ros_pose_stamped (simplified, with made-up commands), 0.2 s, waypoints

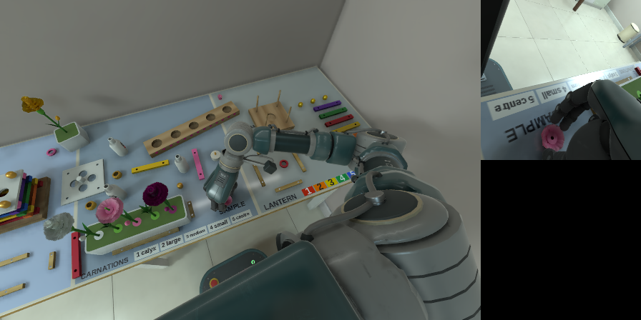R 308 -76 21, 0 1 -100, -54 84 0, 30, tips 15 20 125, 24 65 125, 7 64 126, -9 40 66, -21 39 60. Base. Head -26 60. Camera 112 -33 618, 45 -21 -87, -43 -90 0
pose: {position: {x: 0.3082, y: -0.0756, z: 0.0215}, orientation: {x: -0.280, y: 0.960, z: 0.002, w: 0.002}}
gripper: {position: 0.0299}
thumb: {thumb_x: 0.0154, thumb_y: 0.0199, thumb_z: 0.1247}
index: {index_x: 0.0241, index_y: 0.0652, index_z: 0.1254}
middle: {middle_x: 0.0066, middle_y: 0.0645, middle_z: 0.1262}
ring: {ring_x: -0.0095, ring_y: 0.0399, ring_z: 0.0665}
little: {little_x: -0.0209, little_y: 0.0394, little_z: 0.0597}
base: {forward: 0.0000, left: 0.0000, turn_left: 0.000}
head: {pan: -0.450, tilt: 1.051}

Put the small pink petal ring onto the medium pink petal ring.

pose: {position: {x: 0.3083, y: -0.0757, z: 0.0216}, orientation: {x: -0.280, y: 0.960, z: 0.002, w: 0.002}}
gripper: {position: 0.0152}
thumb: {thumb_x: 0.0153, thumb_y: 0.0218, thumb_z: 0.1242}
index: {index_x: 0.0236, index_y: 0.0624, index_z: 0.1255}
middle: {middle_x: 0.0066, middle_y: 0.0625, middle_z: 0.1251}
ring: {ring_x: -0.0095, ring_y: 0.0399, ring_z: 0.0659}
little: {little_x: -0.0212, little_y: 0.0393, little_z: 0.0591}
base: {forward: 0.0000, left: 0.0001, turn_left: 0.000}
